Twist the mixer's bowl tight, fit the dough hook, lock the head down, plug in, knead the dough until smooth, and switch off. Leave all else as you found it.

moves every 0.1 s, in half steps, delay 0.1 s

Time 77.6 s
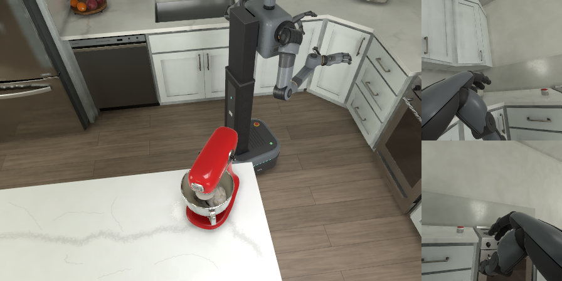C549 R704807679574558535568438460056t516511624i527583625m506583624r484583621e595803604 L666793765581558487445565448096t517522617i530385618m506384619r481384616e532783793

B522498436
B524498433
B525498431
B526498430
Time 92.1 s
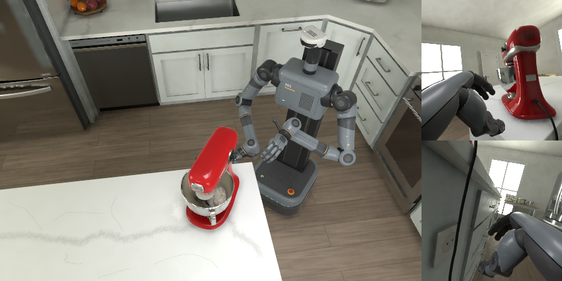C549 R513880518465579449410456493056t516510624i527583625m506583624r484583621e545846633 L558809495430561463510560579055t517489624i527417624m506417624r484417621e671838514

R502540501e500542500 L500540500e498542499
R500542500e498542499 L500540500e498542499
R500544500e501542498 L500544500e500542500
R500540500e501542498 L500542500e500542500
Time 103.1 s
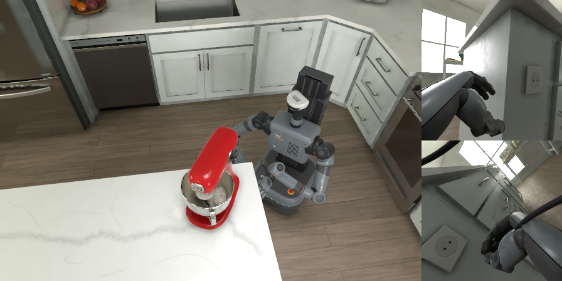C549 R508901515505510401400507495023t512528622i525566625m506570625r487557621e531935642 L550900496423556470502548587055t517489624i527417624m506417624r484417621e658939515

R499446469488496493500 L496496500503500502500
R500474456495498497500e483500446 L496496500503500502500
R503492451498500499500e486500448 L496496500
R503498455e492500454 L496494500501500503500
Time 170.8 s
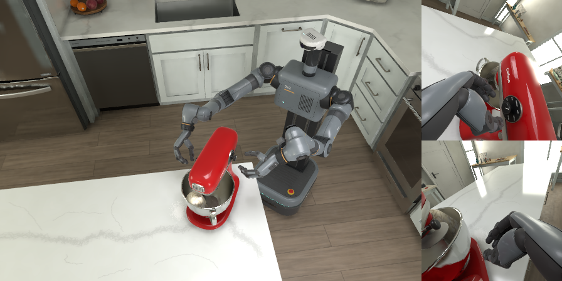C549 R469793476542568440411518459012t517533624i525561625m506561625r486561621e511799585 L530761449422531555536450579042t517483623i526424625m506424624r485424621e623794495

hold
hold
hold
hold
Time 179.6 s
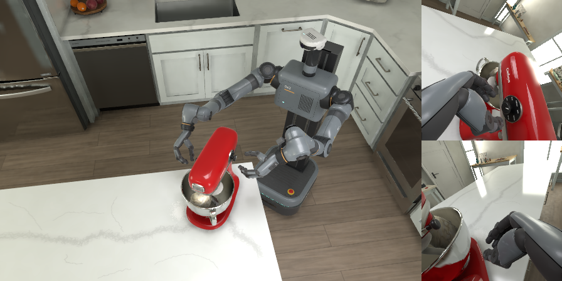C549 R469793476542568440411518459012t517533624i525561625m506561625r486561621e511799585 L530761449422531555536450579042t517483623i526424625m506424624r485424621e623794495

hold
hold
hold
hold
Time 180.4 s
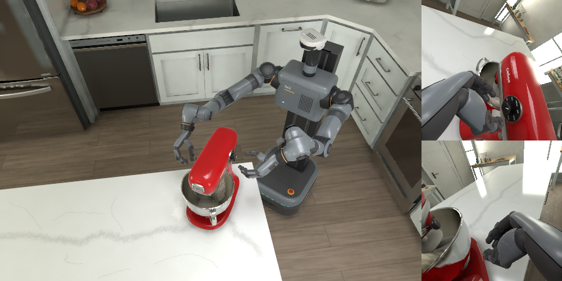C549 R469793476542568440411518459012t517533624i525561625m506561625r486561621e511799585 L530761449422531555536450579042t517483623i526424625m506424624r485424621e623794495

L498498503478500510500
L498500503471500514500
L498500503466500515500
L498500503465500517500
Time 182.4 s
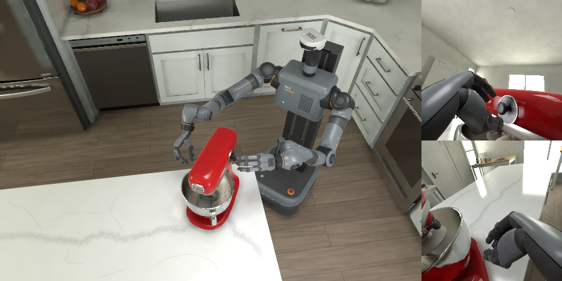C549 R469793476542568440411518459012t517533624i525561625m506561625r486561621e511799585 L526761451404525515529572563042t517483623i526424625m506424624r485424621e637821501

L470500515494502503500
L477500512
hold
hold
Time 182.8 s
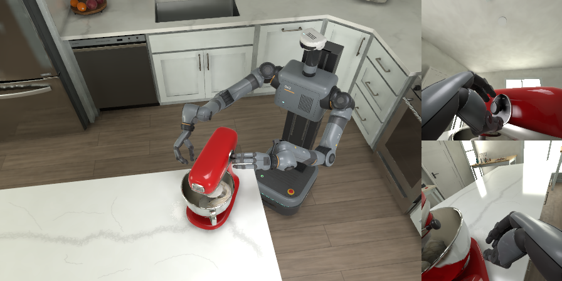C549 R469793476542568440411518459012t517533624i525561625m506561625r486561621e511799585 L522761453404523514527577557042t517483623i526424625m506424624r485424621e635820501

hold
hold
Lt500498500i500502500m500501500r500502500
Lt500495500i500505500m500504500r500505500
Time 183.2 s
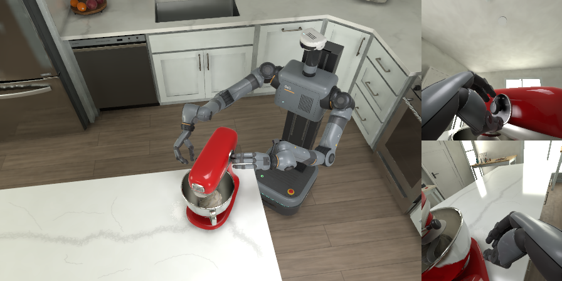C549 R469793476542568440411518459012t517533624i525561625m506561625r486561621e511799585 L522761453404523514527577558042t517483623i526424625m506424624r485424621e635820501

hold
Lt500496500i499505500m500504500r500505500
Lt500497500i499505500m500504500r500505500
Lt500497500i499505500m500504500r500505500
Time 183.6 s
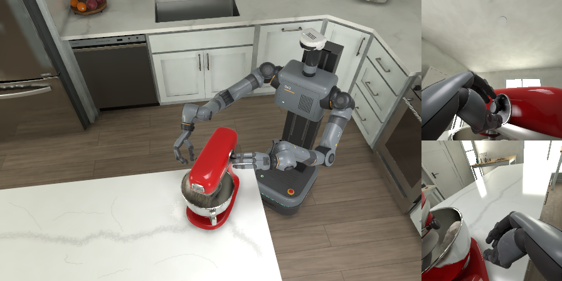C549 R469793476542568440411518459012t517533624i525561625m506561625r486561621e511799585 L522761453404523514527577558033t517478623i526429625m506428624r485429621e635820501

Lt500497500i499506500m500504500r500505500
Lt500497500i499506500m500504500r500505500
Lt500497500i499506499m500504500r500505500
Lt500496500i500501499m500504500r500505500
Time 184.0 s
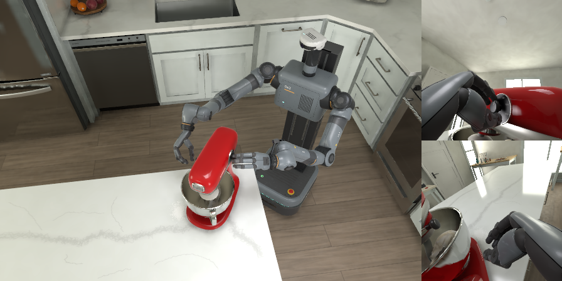C549 R469793476542568440411518459012t517533624i525561625m506561625r486561621e511799585 L522761453404523514527577558025t517475623i525435625m506432624r486435621e635820501

Lt500501500m500504500r500505500
Lm500504500r500505500
Li500500501m500504500r500505500
Li500499500m500504500r500505500
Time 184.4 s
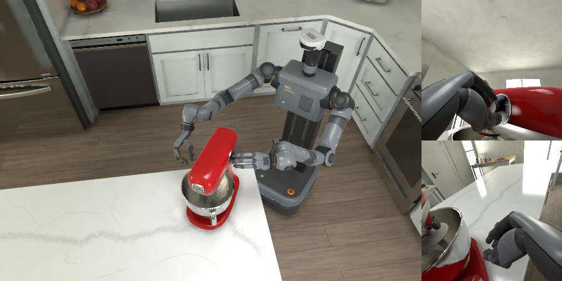C549 R469793476542568440411518459012t517533624i525561625m506561625r486561621e511799585 L522761453404523514527577558022t517475623i525435624m506437624r486441621e635820501

Lm500504500r500506500
Lt500497500i500503499m500501500r500499500
Lt501487497i499509498m500502498
Lt502478494i499513496m500505497
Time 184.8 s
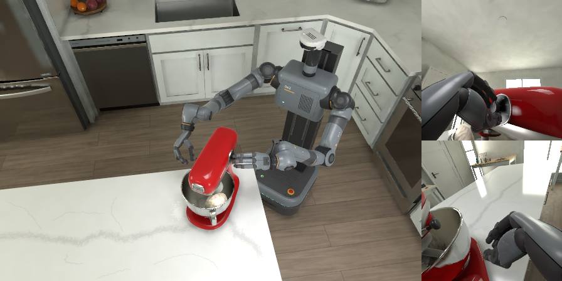C549 R469793476542568440411518459012t517533624i525561625m506561625r486561621e511799585 L522761453404523514527577558021t517475623i525434624m506440625r487447621e635820501

Lt501482495i499511497m500504498
Li499511497m500504499
hold
Lt502484496
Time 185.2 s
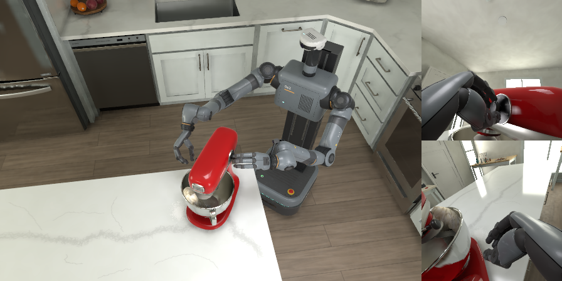C549 R469793476542568440411518459012t517533624i525561625m506561625r486561621e511799585 L522762453404523514527577558017t516472623i525436625m506441624r487443621e635821501

hold
hold
L500500500509498496500
L498500499518498492500t503482495i499512496m500504498
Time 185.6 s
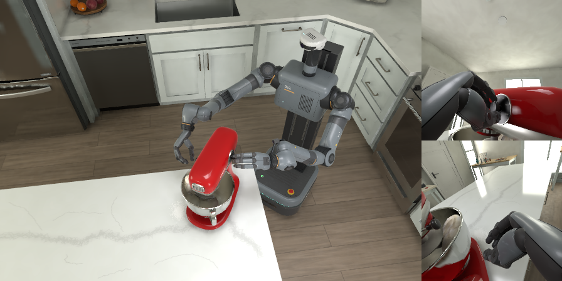C549 R469793476542568440411518459012t517533624i525561625m506561625r486561621e511799585 L522761453404523514527577558017t516472623i525436625m506441624r487443621e635821501

L498500499526500487500t503484495
L498498499531500486500t503483495e483490502
L498498499535500483500t504484495e494482490
L498498499535500483500
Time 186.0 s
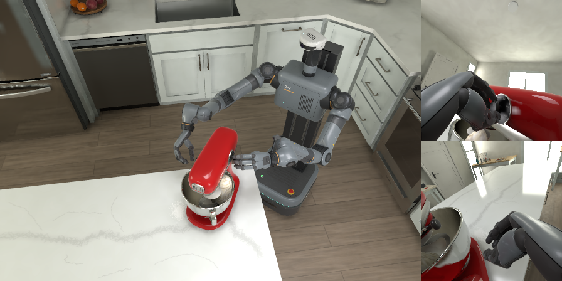C549 R469793476542568440411518459012t517533624i525561625m506561625r486561621e511799585 L522761453406528518532563571016t516471623i525436625m506441624r487443621e631820503

L498498499535500483500e492478491
L500498500535500483500
L500498500535500483500m500504499
L498498499535500483500
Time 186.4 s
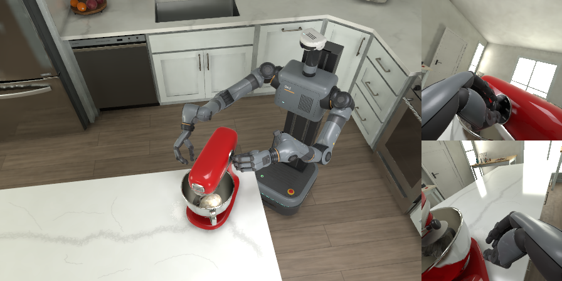C549 R469793476542568440411518459012t517533624i525561625m506561625r486561621e511799585 L522761453410534526538538584016t516471623i525436625m506441624r487443621e629815501

L500498500535500483500t504482495i499513496
L500498500535500483500t503483495
L498498499535500483500
L498498499535500483500t503481494i499514495m500505498
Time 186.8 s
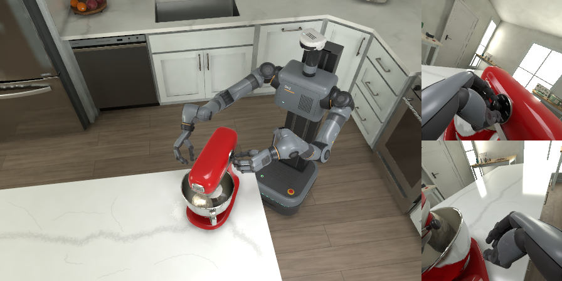C549 R469793476542568440411518459012t517533624i525561625m506561625r486561621e511799585 L522761453414536536541509591016t517471623i525436625m506441624r487443621e626809499

L499500502535500483500t503483495i499513496m500504498
L499500502535500483500t504483495
L500500500535500483500
L499500502535500483500t504481494i499515495m500505498
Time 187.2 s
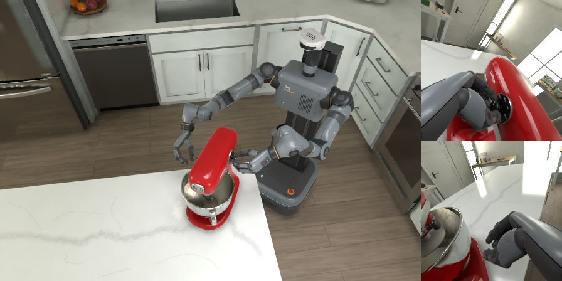C549 R469793475542568440411518459012t517533624i525561625m506561625r486561621e511799585 L522761453418535545541480589016t517471623i525436625m506441624r487443621e623801498

L497500501535500483500t504478493i499516495m500506498
L497498501534500485500t504477492i499517494
L497500501532500484500
L497500501532500484500m500506497
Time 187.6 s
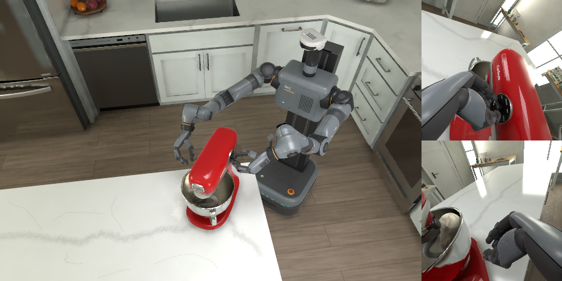C549 R469793475542568440411518459012t517533624i525561625m506561625r486561621e511799585 L522761453422531554536453580016t517471623i525436625m506441624r487443621e619792497

L499500502530500485500
L499500502526500487500
L499500502522500490500
L499500502517500491500
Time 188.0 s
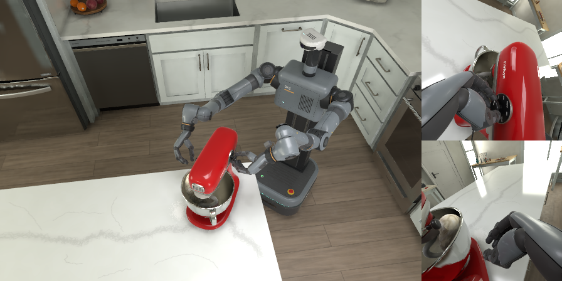C549 R469793475542568440411518459012t517533624i525561625m506561625r486561621e511799585 L522761453425527561530432567015t517470623i525436625m506441624r487443621e617782498

hold
hold
L500500504500500500500
hold
R502498504t500497500i500502500m500502500r500502500 Lt505483495i499513496m500505498
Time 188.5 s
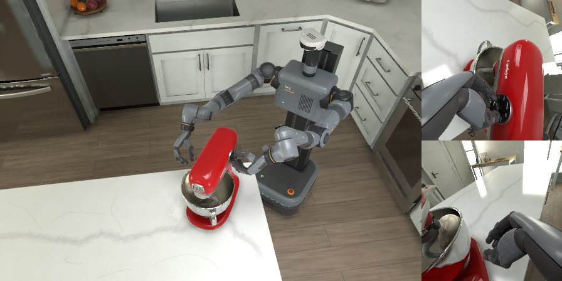C549 R469793475542568440411518459012t517533624i525561625m506561625r486561621e511799585 L522761452426524563528426562015t515470623i525436625m506441624r487443621e616778498

R508500518499504502500t500492500i501508500m500508500r499508500 L500498504495500501500t502494499i500504499m500502500
R512504535497510505500t500487500i501513500m500513500r499512500 L500498504491500504500t500501500i500499500m500499500
R516506544495514504500t500488500m500512500r499512500 Lt500501500i500499500m500499500r500498500
R520504546495514504500i501507500 L502498504496500502500t500501500i500498500m500498500r500497500
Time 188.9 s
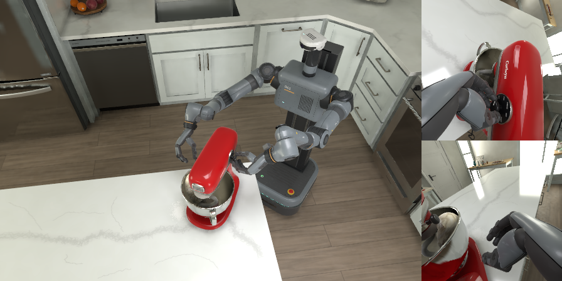C549 R470794480537568437408515463030t517524624i526570625m506570625r485570621e511803589 L522761452426526562529429564018t515472623i525434625m506439625r487443621e617779498

R522506550496514507500r500503500e497538554 L515500495t500502500i500499500m500498500r500496500
R524508555496516507500e498538559 L533500487t500505500i500496500m500493500r499493500
R525508556496516507500 L558500480t501510500i501490499m500486500r499486500
R525508553496516507500 L574500483t501513500i501487500m500484500r498482500
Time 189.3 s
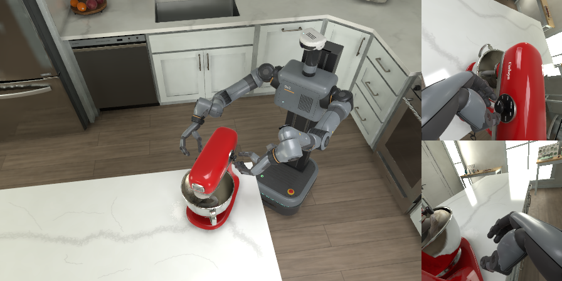C549 R474795491526567431404510474040t517519624i526575625m506575625r485575621e510812600 L526761451426526562529430565026t515475623i526431625m506435625r486437621e618782497

R524508551495516504500 L586500503i501491500m500488500r499485500
R523508548495514504500 L588500532
R517506542497512505500 L584500546e545568489
R514506536498512503500 L576498548e563554483
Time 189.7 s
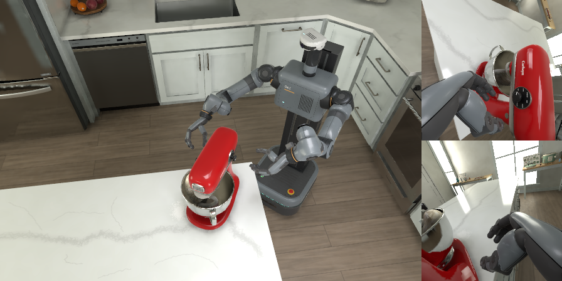C549 R479796502514566426401505485040t517519624i526575625m506575625r485575621e512819610 L544761454425526561529430565049t516486623i527420625m506420625r485420621e625794494

R513504530498510503500 L559500541e564536481
R512504523498508503500 L543502529e550522485
R505502515 L522500517e528508491
hold
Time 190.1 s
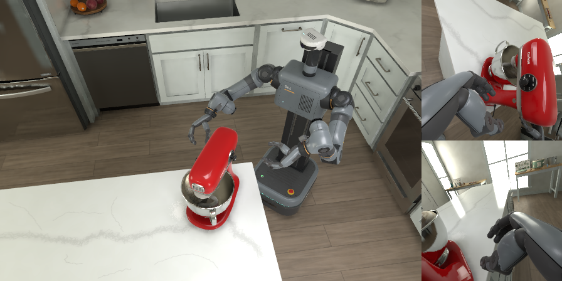C549 R481797508507565424400502492040t517519624i526575625m506575625r485575621e513823616 L556761462425526561529430565050t516487623i527420625m506420625r484420621e638803491

hold
L498502499
hold
hold
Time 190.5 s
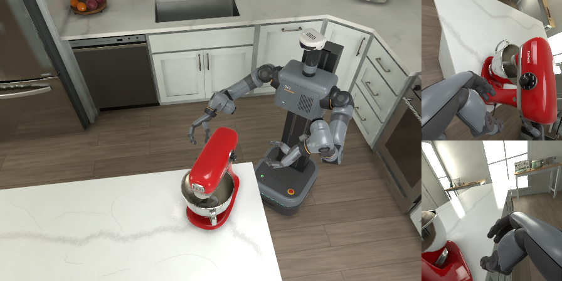C549 R481797508508565424400502492040t517519624i526575625m506575625r485575621e514823616 L556761462425526561529430565050t516487623i527420625m506420625r484420621e639803490

hold
hold
hold
hold
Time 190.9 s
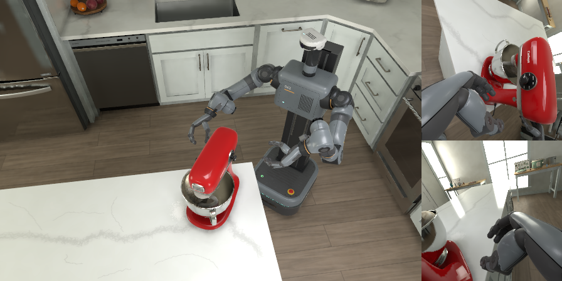C549 R481797508508565424400502492040t517519624i526575625m506575625r485575621e514823616 L556761462426526562529430565050t516487623i527420625m506420625r484420621e639803490

hold
hold
hold
hold
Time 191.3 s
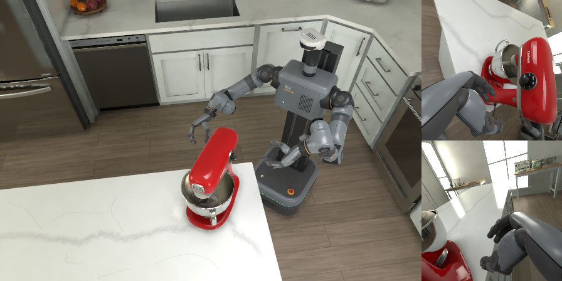C549 R481797508508565424400502492040t517519624i526575625m506575625r485575621e514823616 L556761462426526562529430565050t516487623i527420625m506420625r484420621e639803490

done
